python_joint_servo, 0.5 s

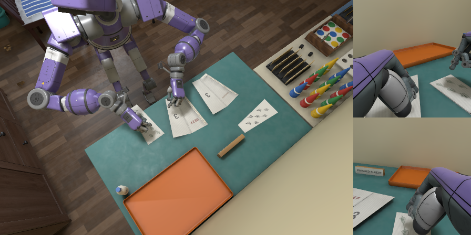R joints 94 50 -72 121 23 -49 91, 567 -41 79, 26 53 -81, 95 0 31, 0, tips 21 44 80, 17 48 125, 6 44 75, -10 40 66. L joints 64 53 -40 131 29 -53 71, 522 90 79, 26 -53 -81, -95 1 -31, 0, tips 21 -44 80, 18 -47 124, 7 -44 74, -10 -40 66. Torso joints 304. Base. Camera 913 -81 1021, -32 17 -93, 46 89 1
right.servo_j([1.639, 0.867, -1.265, 2.112, 0.394, -0.862, 1.583])
right.gripper.move(0.000)
right.move_thumb(0.021, 0.044, 0.080)
right.move_index(0.017, 0.048, 0.125)
right.move_middle(0.006, 0.044, 0.075)
right.move_ring(-0.010, 0.040, 0.066)
left.servo_j([1.119, 0.928, -0.698, 2.282, 0.514, -0.920, 1.238])
left.gripper.move(0.000)
left.move_thumb(0.021, -0.044, 0.080)
left.move_index(0.018, -0.047, 0.124)
left.move_middle(0.007, -0.044, 0.074)
left.move_ring(-0.010, -0.040, 0.066)
torso.move(0.304)
base.move(0.000, 0.000, 0.000)

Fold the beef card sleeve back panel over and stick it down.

right.servo_j([1.638, 0.868, -1.264, 2.113, 0.394, -0.862, 1.583])
right.move_index(0.016, 0.047, 0.124)
right.move_ring(-0.010, 0.040, 0.067)
left.servo_j([1.116, 0.926, -0.698, 2.283, 0.510, -0.921, 1.238])
left.move_thumb(0.022, -0.044, 0.081)
left.move_index(0.018, -0.047, 0.125)
base.move(-0.012, 0.079, 0.000)
